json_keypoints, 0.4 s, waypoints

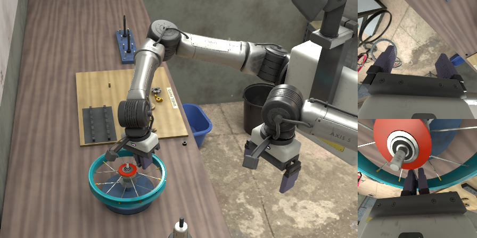R 561 -241 933, -13 9 -99, 25 -96 -12, 8. L 500 135 1139, 0 0 -100, 0 -100 0, 94. Base. Camera 1157 561 1830, -54 -60 -60, -77 64 5
{"right": {"points": [576.4, -251.7, 1051.7, 557.3, -227.3, 934.9, 564.3, -254.5, 931.5]}, "left": {"points": [499.7, 135.4, 1259.4, 499.7, 78.3, 1139.5, 499.7, 192.3, 1139.4]}, "base": [0.0, 0.0, 0.000]}

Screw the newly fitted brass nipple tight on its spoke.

{"right": {"points": [564.0, -171.6, 1033.9, 561.5, -231.1, 929.3, 562.5, -247.9, 940.8]}, "left": {"points": [499.7, 135.9, 1259.8, 499.8, 78.8, 1139.8, 499.7, 192.8, 1139.7]}}
